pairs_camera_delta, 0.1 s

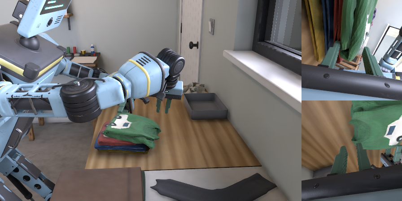R 43 31 1066, -9 73 67, -99 -11 -2, 20. L -127 64 1257, -20 64 -74, -6 -76 -65, 47. Base. Camera 602, 0 -93 -36

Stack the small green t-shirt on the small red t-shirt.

L: position x=-2 y=-1 z=-1 rotation rx=-0.1 ry=+0.0 rz=+0.0 grip=-1 | base forward=+0 left=+0 turn_left=+0.0
